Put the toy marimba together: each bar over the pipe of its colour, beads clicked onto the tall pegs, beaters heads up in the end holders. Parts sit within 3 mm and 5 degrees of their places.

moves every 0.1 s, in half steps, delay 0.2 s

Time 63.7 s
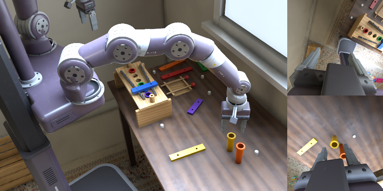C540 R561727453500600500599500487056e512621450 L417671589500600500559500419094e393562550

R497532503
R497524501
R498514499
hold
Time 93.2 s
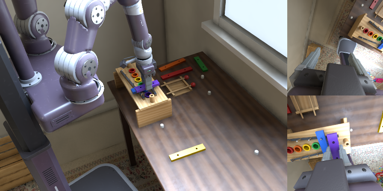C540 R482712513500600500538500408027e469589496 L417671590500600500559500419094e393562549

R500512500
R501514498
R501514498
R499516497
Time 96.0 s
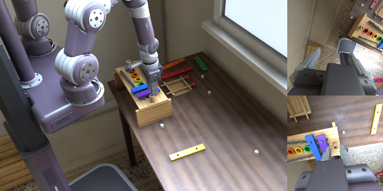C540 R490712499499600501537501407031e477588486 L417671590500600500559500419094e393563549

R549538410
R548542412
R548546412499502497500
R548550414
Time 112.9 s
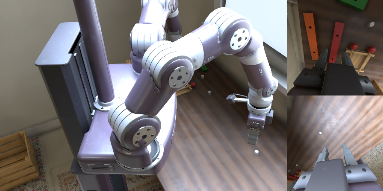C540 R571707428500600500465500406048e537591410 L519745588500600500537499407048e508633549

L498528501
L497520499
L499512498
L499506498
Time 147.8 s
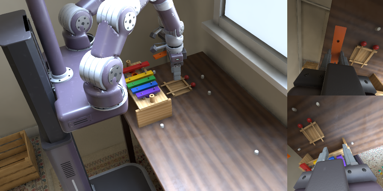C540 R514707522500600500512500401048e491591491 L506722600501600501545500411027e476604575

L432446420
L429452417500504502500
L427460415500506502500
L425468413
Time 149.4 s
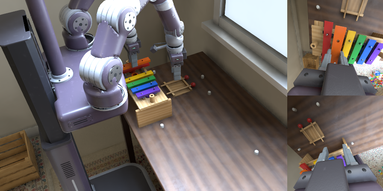C540 R514707522500600500512500401048e491591491 L466709555500600500537500407027e472583558

hold
Le470492486
hold
hold
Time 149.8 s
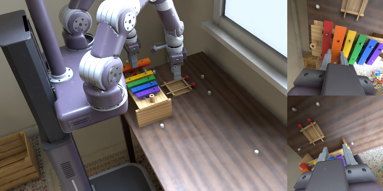C540 R514707522500600500512500401048e491591491 L466710555500600500537500407027e472584558

L501510494500502500500
L501518490
L501520492
L499516496
Re500498500 L498514498e498508500
L498512498
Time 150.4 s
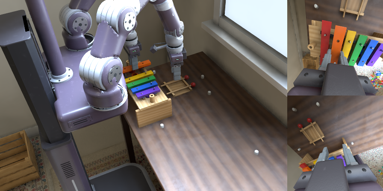C540 R514707522500600500512500401048e491591491 L467713553500600500536500407027e475588558

L500512498
L500512498
L498514498
L498516498
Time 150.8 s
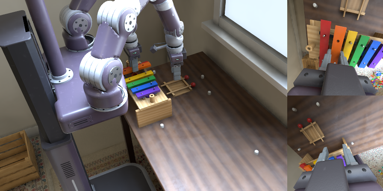C540 R514707522500600500512500401048e491591491 L467716553500600500536500407027e475590558

L498520498
L498520498
L498516498
L500512498
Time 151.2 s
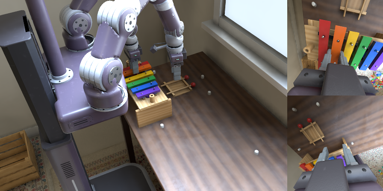C540 R514707522500600500512500401048e491591491 L467719553500600500536500407027e477594560

hold
hold
hold
L498502498500500500510
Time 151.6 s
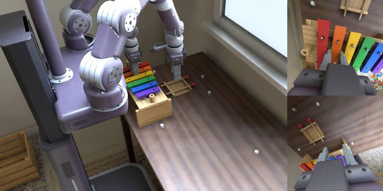C540 R514707522500600500512500401048e491591491 L467721553500600500536500407027e478596560

L498502498500500500504
L498502500
hold
L498496498
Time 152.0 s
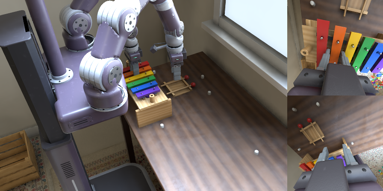C540 R514707522500600500512500401048e491591491 L467721553500600500536500407031e478596560

L498488498
L498478498
L500466498
L507460505500504500500
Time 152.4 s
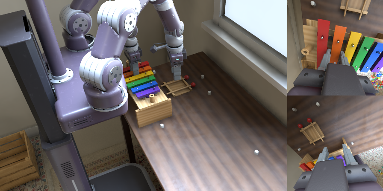C540 R514707522500600500512500401048e491591491 L467719553500600500536500407031e476593559

L524460519500510500500
L543472540500516500500
L559492557500518500500
L565510568500520500500
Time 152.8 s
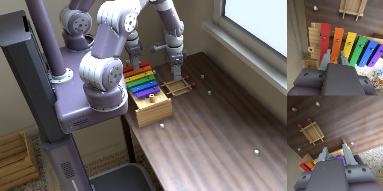C540 R514707522500600500512500401048e491591491 L470711556500600500531500405031e471584558

L567522572500522500500
L561530573500522500500
L554538574500522498500
L542550574502522498500
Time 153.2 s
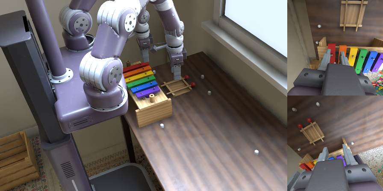C540 R514707522500600500512500401048e491591491 L484713571500600500517500401031e473589564

L530560573502522498500
L517568569502522498500
L500576561502520498500
L489576547502518498500
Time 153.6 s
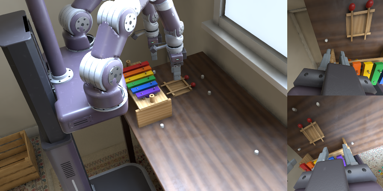C540 R514707522500600500512500401048e491591491 L492723587500600499501499400031e475602574

L483568532502516498500
L486552516502512500500
L491536505502508500500
L496522501
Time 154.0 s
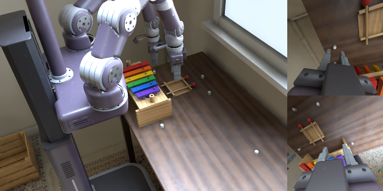C540 R514707522500600500512500401048e491591491 L490738596500600499488499401031e474616581

L498512500500502498500
hold
hold
hold
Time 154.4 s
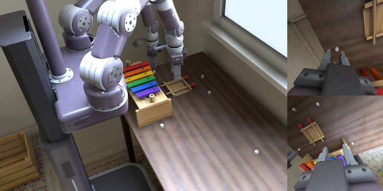C540 R514707522500600500512500401048e491591491 L490742597500600499485500401031e474619582

hold
hold
hold
L500502498
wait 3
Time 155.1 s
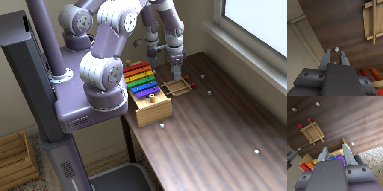C540 R514707522500600500512500401048e491591491 L490742597500600500485500401031e474619582

L497510495502500500505
L495520491
L495528489
L497532492500500500500
L497534494
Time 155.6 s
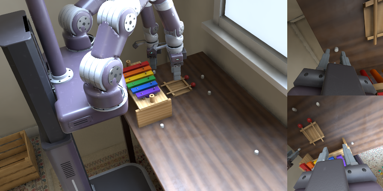C540 R514707522500600500512500401048e491591491 L489745596500600500485500401036e474622581

L497532495
L498524498
L498516498
L498510498
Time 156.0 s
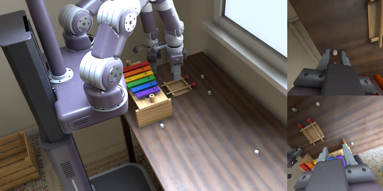C540 R514707522500600500512500401048e491591491 L489751595500600500485500401036e475628582

L500506498
hold
hold
hold
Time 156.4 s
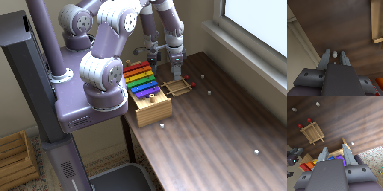C540 R514707522500600500512500401048e491591491 L489753595500600500485500401036e475629582

L498500498500500500464
hold
hold
hold
L498490498
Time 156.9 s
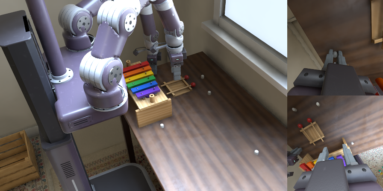C540 R514707522500600500512500401048e491591491 L489753595500600500485500401015e475629582

L498472498
L499450496
L497430492
L496416485
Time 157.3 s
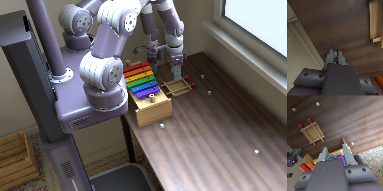C540 R514707522500600500512500401048e491591491 L489749595500600500485500401015e475623581

L493408477
L491406466
L486410454
L482418443
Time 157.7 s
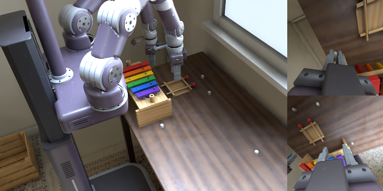C540 R514707522500600500512500401048e491591491 L488731592500600500485501401015e473605577

L479426432
L476436422
L474448414
L472464411
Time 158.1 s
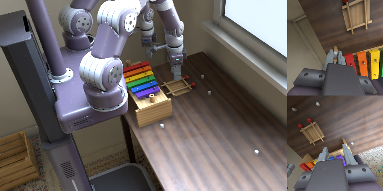C540 R514707522500600500512500401048e491591491 L484714580501600501485501401015e470588567

L475478418
L479492432
L485502449
L492510469
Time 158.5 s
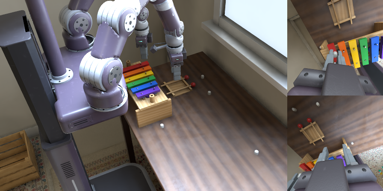C540 R514707522500600500512500401048e491591491 L479707563500600500485500401015e470581556

L496516485e515508496
L499516496e514508504
L498512500e507506505
L498510498e502504500
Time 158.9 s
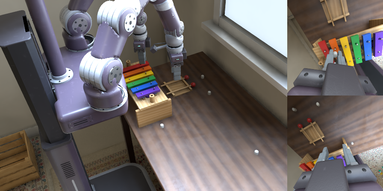C540 R514707522500600500512500401048e492591492 L478709557500600500485500401015e473583555

Le500500498
L498502498
hold
hold
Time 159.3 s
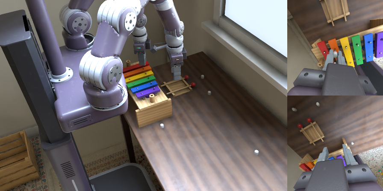C540 R514707522500600500512500401048e491591492 L478711558500600500485500401015e473584555

hold
L500514498
L498524498
L498524498
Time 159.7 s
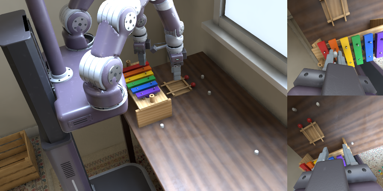C540 R514707522500600500512500401048e492591492 L478711558500600500485500401015e474585556

L500516498
L498512498
L498512498
L498514498
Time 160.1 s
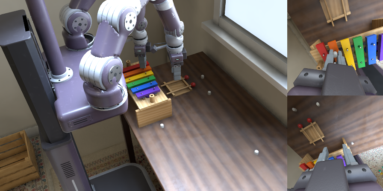C540 R514707522500600500512500401048e492591492 L478715558500600500485500401015e476589557

L498512498
L498508498
hold
hold
